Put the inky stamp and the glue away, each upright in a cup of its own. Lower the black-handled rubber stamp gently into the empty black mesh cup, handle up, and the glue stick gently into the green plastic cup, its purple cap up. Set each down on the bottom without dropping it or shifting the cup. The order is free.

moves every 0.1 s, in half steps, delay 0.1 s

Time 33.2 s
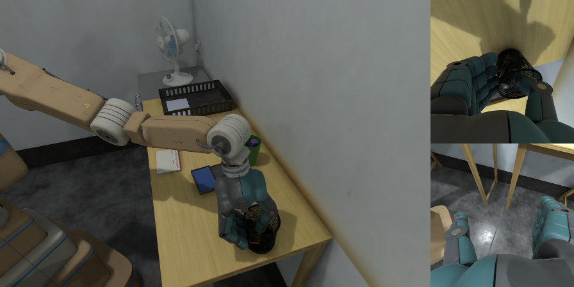C539 R405654209564566539554498416156t500404681i543593684m514593684r486593684l457593684e295611232 L516632332518597484598483504023t500528681i543479684m514479684r486479684l457479684e431578381

L495516504
L497512505
hold
L494508503
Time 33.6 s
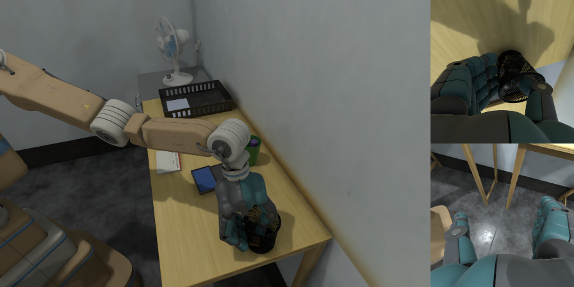C539 R405654209564566539554498416156t500404681i543593684m514593684r486593684l457593684e295611232 L517635332518597483598482504023t500528681i543479684m514479684r486479684l457479684e430579380

hold
Lr500501500
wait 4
Lt500496499i500501500m500501500l500501500
L495506504t500501500i500501500m500501500r500501500l500501500
L497504505i500499500m500499500r500499500l500499500
L498500504
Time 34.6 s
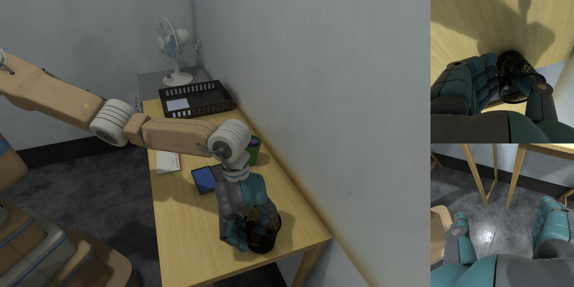C539 R405654209564566539554498416156t500404681i543593684m514593684r486593684l457593684e295611232 L517635332518597484598483504025t500530681i543479684m514479684r486479684l457479684e430579380

L498492504t500500499i500499500m500499500r500499500l500499500
L498484504t500499500
L498478504t500505500i500493500m500493500r500493500l500493500
L496476503t500508500i500491500m500489500r500489500l500491500
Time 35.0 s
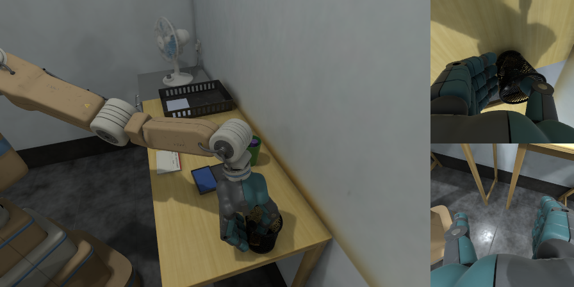C539 R406654209564566539554498416156t500404681i543593684m514593684r486593684l457593684e295611232 L517634332518597484598483504027t500530681i543477684m514477684r486477684l457477684e431578380

L495476504t500507500r500492500
L497476505t500502500m500496500
L498474504t500499500
L496474503t500498500
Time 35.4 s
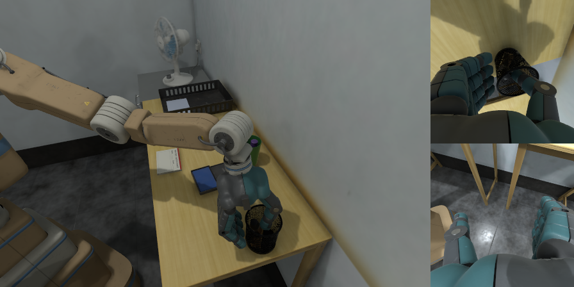C539 R405654209564566539554498416156t500404681i543593684m514593684r486593684l457593684e295611232 L518630332518597484598483504042t500536681i543469684m514469684r486469684l457469684e431576380

L496472503t500499500
L496472503t500499500
L496472503t500500499
L495472504
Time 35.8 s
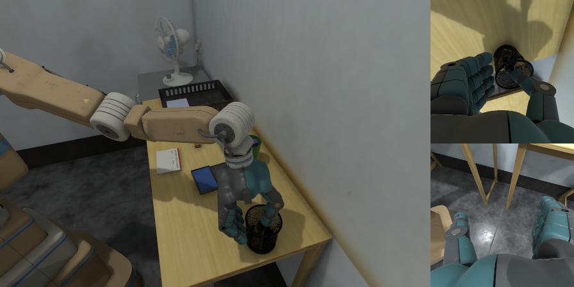C539 R405654209564566539554498416156t500404681i543593684m514593684r486593684l457593684e295611232 L518625332518597484598483504041t500535681i543469684m514469684r486469684l457469684e432574380

L495462504
L495452504
L494436503501500498500
L491426504500500496500
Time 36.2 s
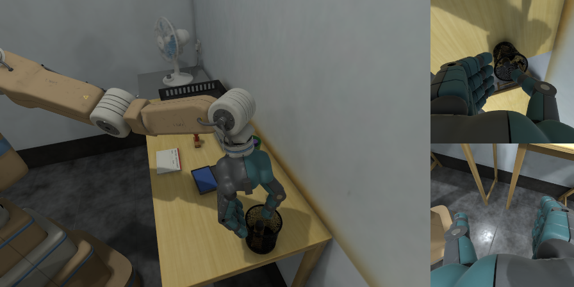C539 R405654209564566539554498416156t500404681i543593684m514593684r486593684l457593684e295611232 L518616332518597484598482504041t500535680i543469684m514469684r486469684l457469684e433571380

L480422508502500492500
L468428513502500492500
L454442519502500492500
L444456525504498493500
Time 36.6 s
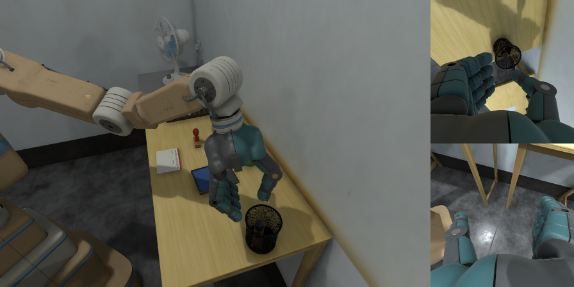C539 R405654209564566539554498416156t500404681i543593684m514593684r486593684l457593684e295611232 L514601334524596485597476504041t500535680i543469684m514469684r486469684l457469684e433571383

L447470524503498495500
L459480517501500498500
L477492510
hold
